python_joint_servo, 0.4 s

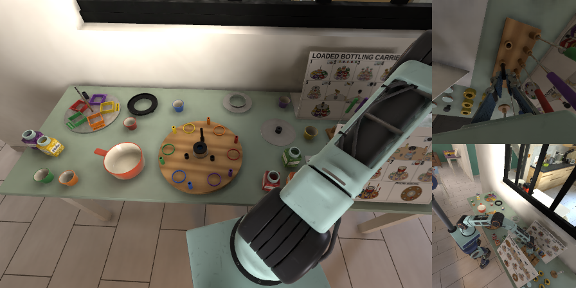R joints 61 60 -1 66 -1 39 8, 349 -623 98, 9 -23 -97, 93 36 0, 11. Torso joints 406. Base. Camera -11 118 750, 55 -13 -83, -23 -97 0
arm.servo_j([1.071, 1.050, -0.025, 1.159, -0.017, 0.685, 0.131])
arm.gripper.move(0.011)
torso.move(0.406)
base.move(0.000, 0.000, 0.000)

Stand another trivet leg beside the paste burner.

arm.servo_j([1.069, 1.002, -0.027, 1.170, -0.015, 0.722, 0.130])
arm.gripper.move(0.000)
